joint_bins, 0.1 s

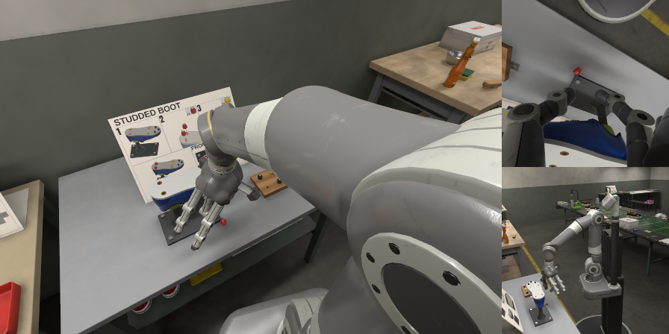R joints 9 -9 24 131 -6 59 -137, 413 127 144, 11 10 -99, -65 76 1, 29, tips 0 -27 175, 30 125 157, 0 25 178, -30 125 157. Torso joints 603. Base. Head -14 46. Camera 18 137 694, 68 -17 -72, -24 -97 0

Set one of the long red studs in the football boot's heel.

130 132 131 136 131 106 157 49 128 128 128 128 128 128 128 128 128 128 128 128 128 128 128 128 128 128
